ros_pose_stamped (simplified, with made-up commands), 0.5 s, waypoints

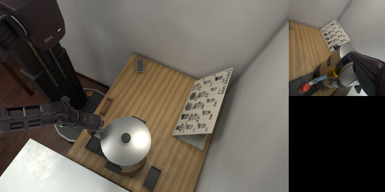R 456 -192 330, -1 0 -100, 79 62 -1, 22, tips 13 15 105, 12 64 106, 5 37 61, -8 34 53, -18 34 48. Base. Camera 748 -350 1152, -21 42 -88, 85 53 5
pose: {position: {x: 0.4558, y: -0.1919, z: 0.3302}, orientation: {x: -0.439, y: -0.899, z: 0.003, w: 0.002}}
gripper: {position: 0.0224}
thumb: {thumb_x: 0.0133, thumb_y: 0.0152, thumb_z: 0.1047}
index: {index_x: 0.0124, index_y: 0.0636, index_z: 0.1058}
middle: {middle_x: 0.0052, middle_y: 0.0367, middle_z: 0.0607}
ring: {ring_x: -0.0083, ring_y: 0.0339, ring_z: 0.0530}
little: {little_x: -0.0184, little_y: 0.0335, little_z: 0.0476}
base: {forward: 0.0000, left: 0.0000, turn_left: 0.000}

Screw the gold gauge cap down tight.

pose: {position: {x: 0.4566, y: -0.1920, z: 0.3309}, orientation: {x: -0.114, y: -0.993, z: 0.003, w: -0.002}}
thumb: {thumb_x: 0.0131, thumb_y: 0.0153, thumb_z: 0.1047}
middle: {middle_x: 0.0048, middle_y: 0.0367, middle_z: 0.0619}
ring: {ring_x: -0.0082, ring_y: 0.0340, ring_z: 0.0548}
little: {little_x: -0.0180, little_y: 0.0331, little_z: 0.0495}
base: {forward: 0.0000, left: 0.0001, turn_left: 0.000}
